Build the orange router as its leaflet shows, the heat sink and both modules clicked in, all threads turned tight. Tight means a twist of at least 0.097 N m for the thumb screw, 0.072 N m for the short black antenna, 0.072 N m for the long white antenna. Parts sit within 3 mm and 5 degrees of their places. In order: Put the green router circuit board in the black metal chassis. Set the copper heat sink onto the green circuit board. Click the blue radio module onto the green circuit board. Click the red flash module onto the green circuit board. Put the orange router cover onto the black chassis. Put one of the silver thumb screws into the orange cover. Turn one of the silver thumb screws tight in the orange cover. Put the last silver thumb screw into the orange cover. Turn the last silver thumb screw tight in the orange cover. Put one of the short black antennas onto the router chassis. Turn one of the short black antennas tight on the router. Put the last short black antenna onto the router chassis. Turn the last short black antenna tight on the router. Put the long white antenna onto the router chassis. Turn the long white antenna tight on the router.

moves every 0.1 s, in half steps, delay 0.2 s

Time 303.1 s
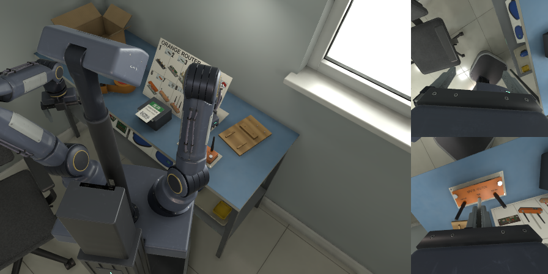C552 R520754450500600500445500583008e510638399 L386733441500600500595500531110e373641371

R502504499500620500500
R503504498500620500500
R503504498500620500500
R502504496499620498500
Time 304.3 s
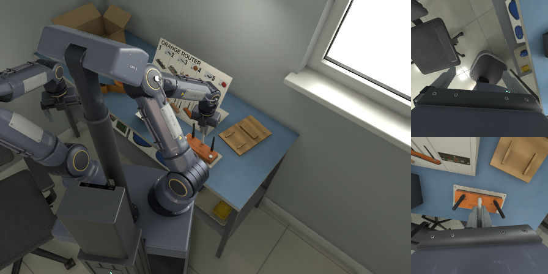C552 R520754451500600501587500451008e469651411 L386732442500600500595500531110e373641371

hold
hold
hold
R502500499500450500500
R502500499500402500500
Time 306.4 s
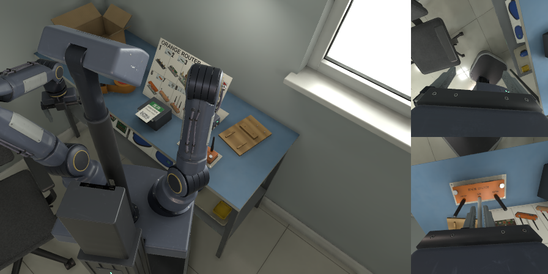C552 R520754451500600500419500558017e513638398 L386732442500600500595500531110e373641371

R501498497500382500500e522504498
R499498498500384500500
R499498498500380500500
R502498499500382500500
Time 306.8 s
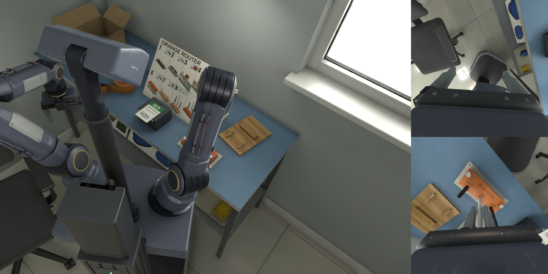C552 R520754450500600500404500474017e520638397 L386732442500600500595500531110e373641371

R502500499500382500500
R499500498500384500500
R499498498500384500500
R501498497500382500500
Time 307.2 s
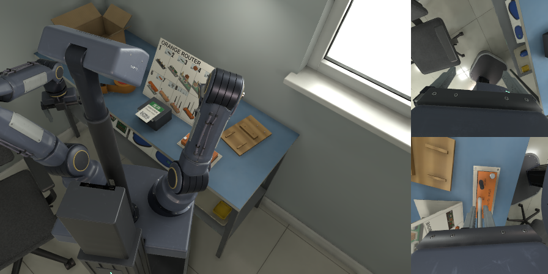C552 R520754451500600500460500408017e525639396 L386732441500600500595500531110e373641371

R502498499500380500500
R501498497500380500500
R499498498501380502500
R499500498501388502490
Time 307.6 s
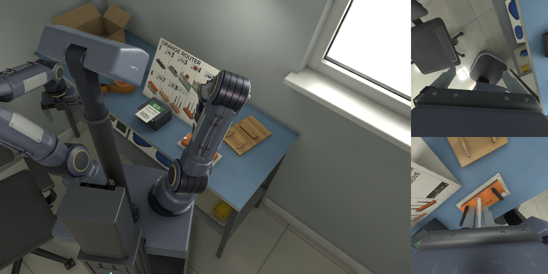C552 R520754450500600500545500411017e529640396 L386732441500600500595500531110e373641371

R502500499502430499500e502500499
R502498499502474499500
R499498498500496500500
hold
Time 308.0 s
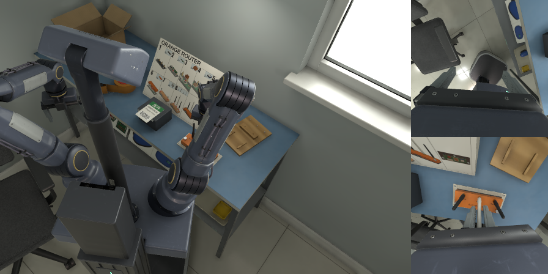C552 R520754451500600500593500464017e532641395 L386732442500600500595500531110e373641371

hold
R501500497500508500500
R501500497500550500497
R501500497500594500500
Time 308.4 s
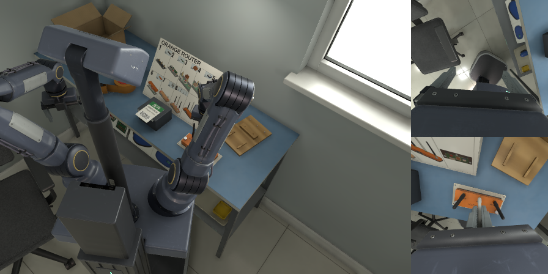C552 R520754451500600500594500466008e532641395 L386732442500600500595500531110e373641371

R499502498500614500500
R499502498500618500500
R499504498500618500500
R499504498500620500500
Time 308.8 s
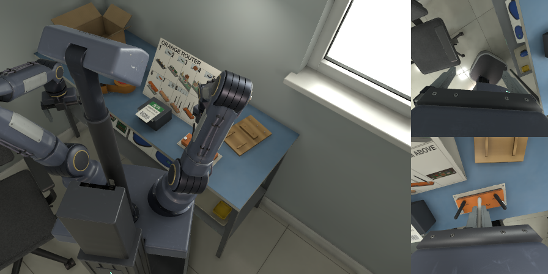C552 R520754451500600500560500420008e530640396 L386732441500600500595500531110e373641371

R499504498500618500500e475496506
R499504498500620500500
R499504498500620500500
R500504500500622500500
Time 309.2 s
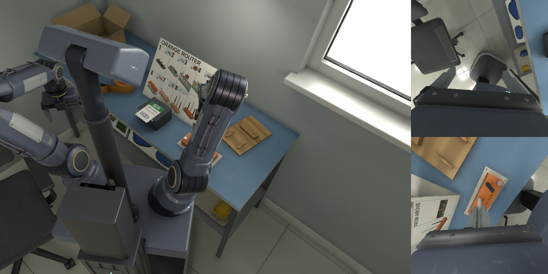C552 R520754450500600500477500403008e526639396 L386732441500600500595500531110e373641371

R500504500500622500500
R500504500500618500500e468496509
R500504500502618499500
R500504500502620499500
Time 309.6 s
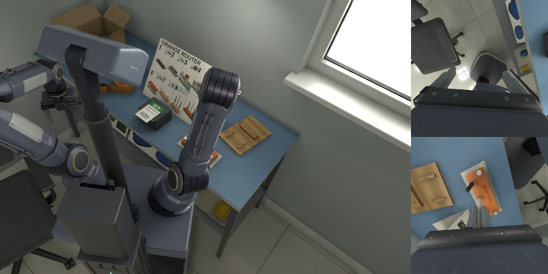C552 R520754450500600500410500457008e522639397 L386732441500600500595500531110e373641371

R501504502500618500500
R501504502500618500500
R500504500502620499500e450500511
R502504499502618499500
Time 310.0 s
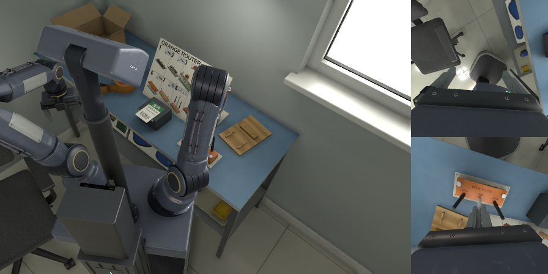C552 R520754450500600499409500542008e515638398 L386732441500600500595500531110e373641371

R502504499502620499500
R502504499500620500500
R502504499500620500500
R502504499500620500500
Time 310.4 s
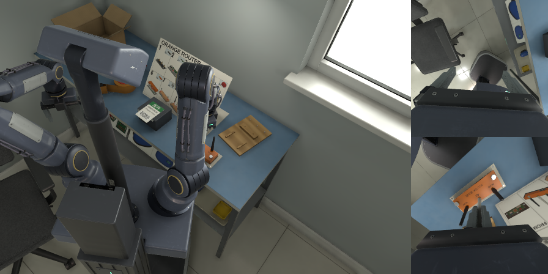C552 R520754450500600500475500597008e504638400 L386733441500600500595500531110e373641371

R502504499499620498500e421520522
R502504499499618498500
R501504497499618498500
R501504497499620498500
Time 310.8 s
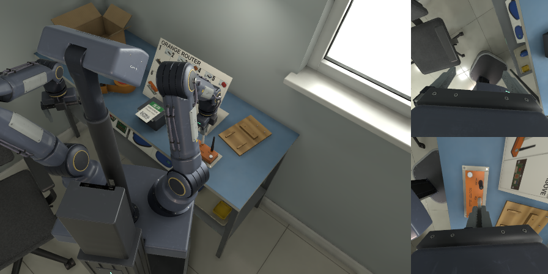C552 R520754451499600500560500580008e491641403 L386732441500600500595500531110e373641371

R502504496500618500500
R502502496500618500500
R501504497499620498500
R501502497500610500509
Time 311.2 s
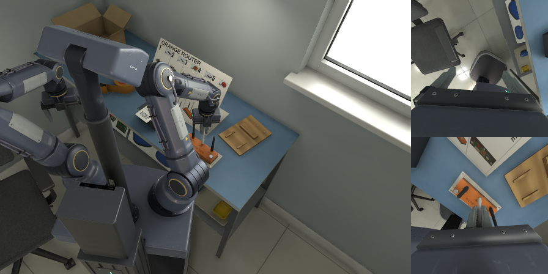C552 R520754451499600501600501505008e476647408 L386732442500600500595500531110e373642371

R501502497500570500500
hold
R502502499
hold
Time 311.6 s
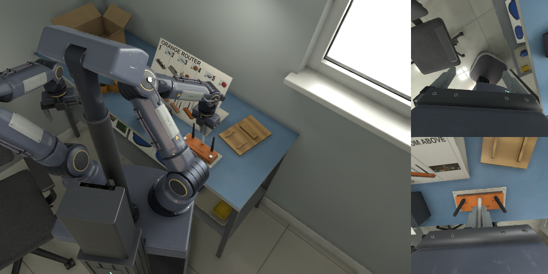C552 R520754450500600501577500436016e464655413 L386733442500600500595500531110e373642371

hold
hold
R501498497500452500500
R501498497500402500500
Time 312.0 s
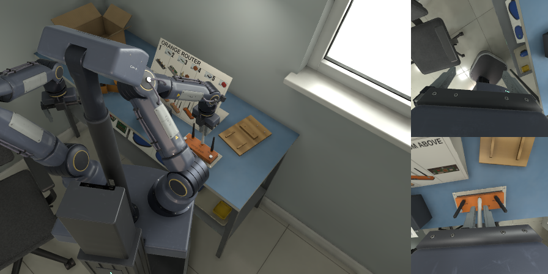C552 R520755451500600500576500435017e464656413 L386732442500600500595500531110e373642371

R501498497500382500500
R502500499500384500500
R502500499500382500500
R502498499500380500500
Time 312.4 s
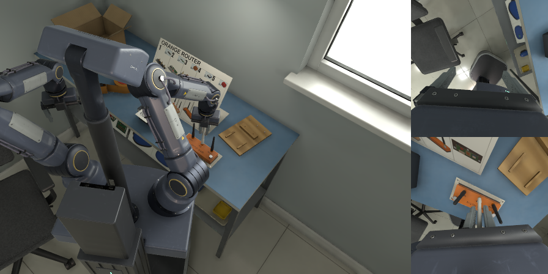C552 R520755450500600500600500497017e472649409 L386732442500600500595500531110e373642371

R501498497500384500500
R501498497500382500500
R501498497500382500500
R502498499500382500500
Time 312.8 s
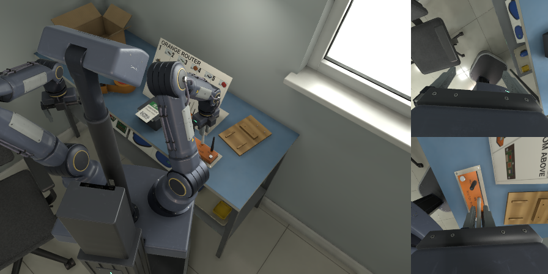C552 R520754451500600500565500576017e487642404 L386732442500600500595500531110e373642371

R501500497500384500500
R501498497500382500500
R501498497500382500500
R500498500500382500500
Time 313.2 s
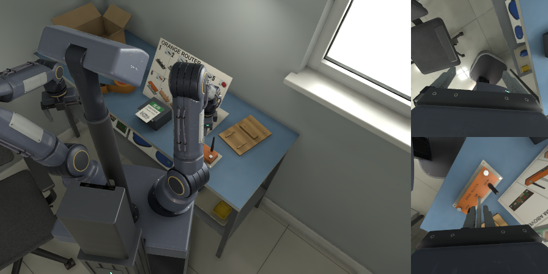C552 R520754450500600500482500598017e501638401 L386732442500600500595500531110e373642371

R500500500500384500500
R499498498500382500500
R501498497500382500500
R501498497500380500500
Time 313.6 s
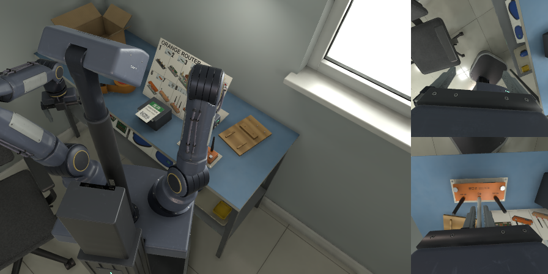C552 R520754451500600500413500549017e513638398 L386732442500600500595500531110e373642371

R501500497500380500500e525502498
R501500497500380500500
R499498498500382500500
R502498499500382500500
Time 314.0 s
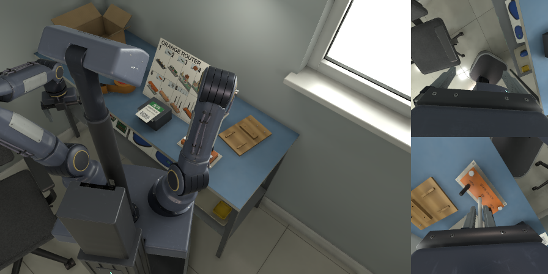C552 R520754450500600500407500463017e520638397 L386732442500600500595500531110e373641371

R502498499500384500500
R499498498500382500500
R499498498502378499500
R501500497502382499500
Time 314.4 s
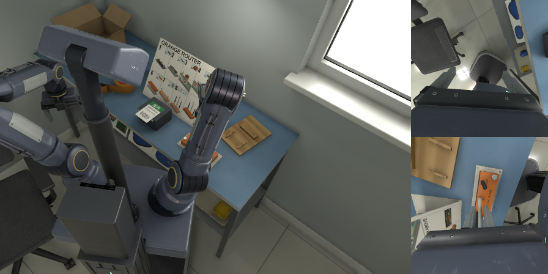C552 R520754451500600500470500405017e525639396 L386732441500600500595500531110e373641371

R501500497500384500500
R499498498500380500500
R500498500500380500500e509502499
R501498497500388500489
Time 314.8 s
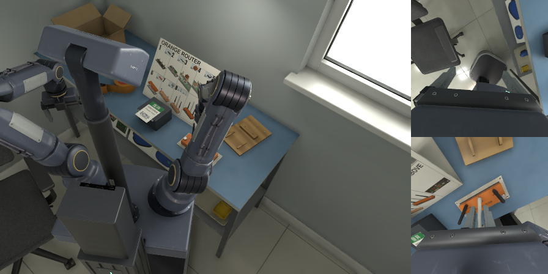C552 R520754450500600500554500416017e530640396 L386732441500600500595500531110e373641371

R501498497500432500500
R501500497500476500500
R500500500
hold
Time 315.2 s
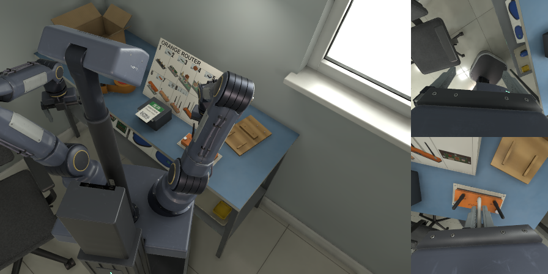C552 R520754450500600500594500466009e532641395 L386732441500600500595500531110e373641371

hold
R499500498500508500500
R499500498500550500500
R499502498500594500500
R500502500500616500500
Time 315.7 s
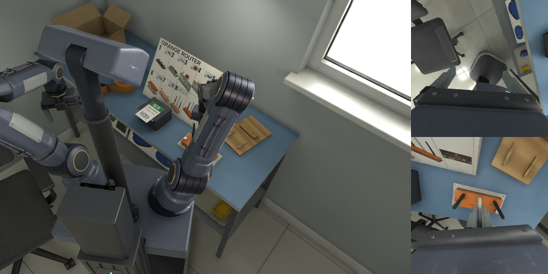C552 R520754450500600500593500464008e532641395 L386732441500600500595500531110e373641371

R500504500500620500500
R500504500500620500500
R500504500500620500500
R500504500500620500500e474496505
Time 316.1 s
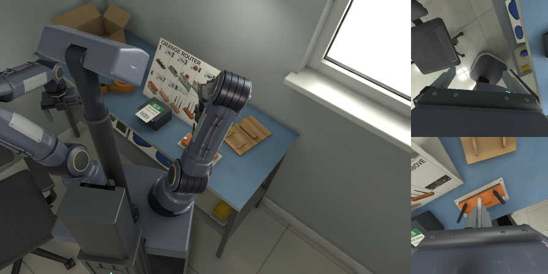C552 R520754450500600500542500409008e529640396 L386732441500600500595500531110e373641371

R500504500500620500500
R500504500502618499500
R500504500502618499500
R500504500500622500500
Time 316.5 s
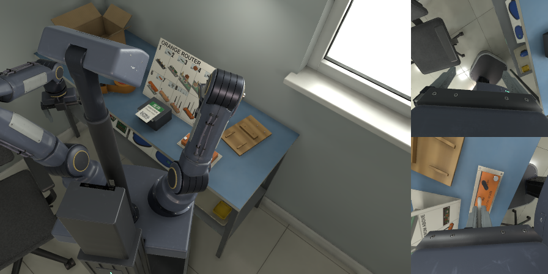C552 R520754450500600500455500411008e525639396 L386733441500600500595500531110e373642371

R500504500500620500500e467496512
R500504500500618500500
R500504500502620499500
R500504500502620499500
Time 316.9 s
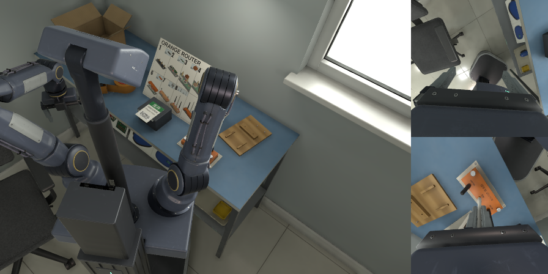C552 R520754450500600500403500477008e520638397 L386732441500600500595500531110e373641371

R500504500500620500500
R501504502500620500500e449500514
R502504499500620500500
R502504499502620499500
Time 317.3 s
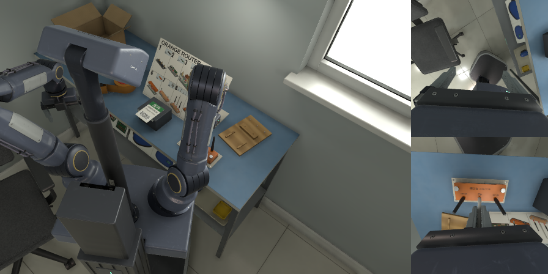C552 R520754450500600500421500561008e512638398 L386732441500600500595500531110e373641371

R502504499502620499500
R502504499500618500500
R502504499500620500500
R502504499500620500500e423520521
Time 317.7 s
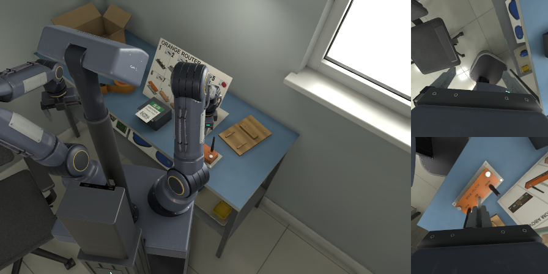C552 R520754450500600500497500600008e501638400 L386732441500600500595500531110e373641371

R502504499499618498500
R502504499499620498500
R501504497500620500500
R501504497500620500500
